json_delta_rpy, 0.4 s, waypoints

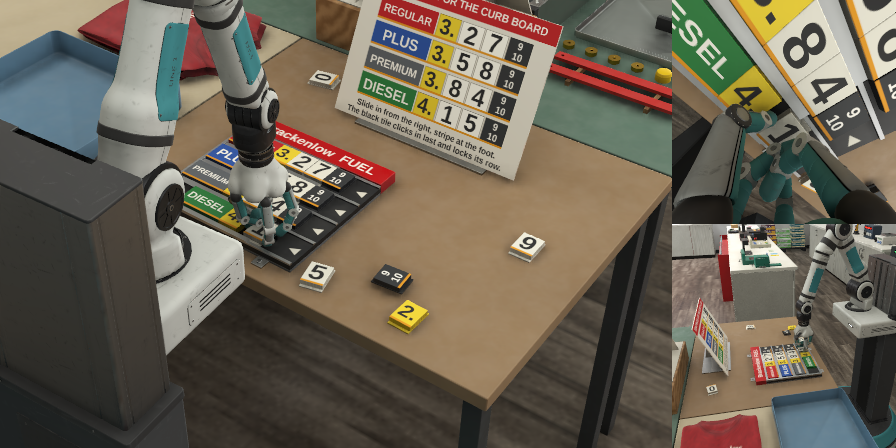R 391 32 32, 0 -3 -100, -7 -100 3, 42, tips 0 -27 147, -20 7 93, 16 25 148, -17 24 148, 13 4 121. Base. Camera -823 -895 1280, 65 42 -63, 54 -84 0

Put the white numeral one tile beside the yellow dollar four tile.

{"arm": {"position": {"x": 0.6, "y": 3.1, "z": -0.1}, "rotation": {"roll": 0.2, "pitch": 0.0, "yaw": 0.0}, "grip": 0.17, "thumb": {"thumb_x": 0.0, "thumb_y": 21.9, "thumb_z": -11.6}, "index": {"index_x": 0.0, "index_y": -0.3, "index_z": 0.6}, "middle": {"middle_x": -4.2, "middle_y": -18.3, "middle_z": -7.4}, "ring": {"ring_x": 4.4, "ring_y": -18.4, "ring_z": -7.5}, "little": {"little_x": 1.7, "little_y": 0.4, "little_z": -1.9}}}
